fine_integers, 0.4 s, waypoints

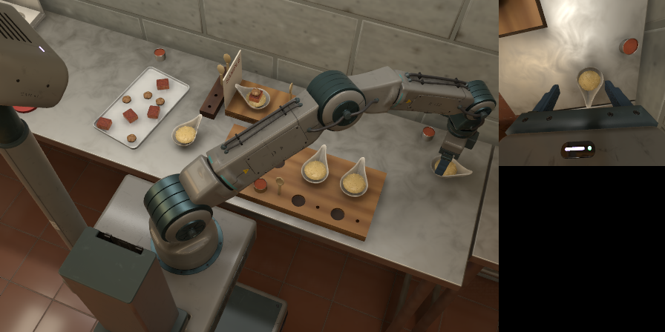R 531 -499 99, -1 0 -100, 100 -8 -1, 88. Base. Camera -364 -349 1279, 49 22 -85, 39 -92 -1
53054,-49925,9873,-23078,-21244,125,8800,0,0,0

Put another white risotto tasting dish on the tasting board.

54814,-50932,8723,-24537,-19753,133,8800,-11,-1,-3
